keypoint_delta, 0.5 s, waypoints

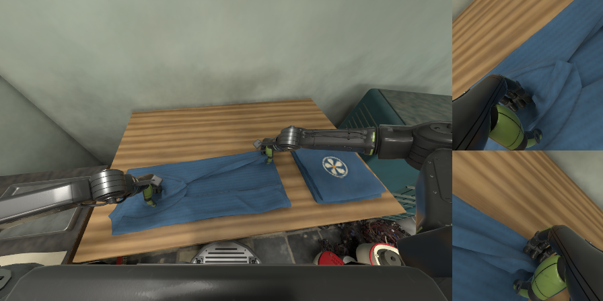R 184 567 409, 2 99 -12, -12 12 99, 44, tips 15 17 124, 22 77 125, 4 75 125, -12 75 121, -28 77 109. L -265 555 215, 8 97 -25, 11 -26 -96, 44, tips 15 -17 124, 21 -76 125, 4 -75 125, -13 -75 121, -28 -76 109. Base. Head 0 52. Camera 596, 0 79 62, 100 0 0

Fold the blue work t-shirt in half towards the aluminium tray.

R508500430504487475505502463t500501500i499498501m500500500r500501500l500500500 L509506442516478472519494457t500500500i500501501m500500500r500499500l500499500 B500500500
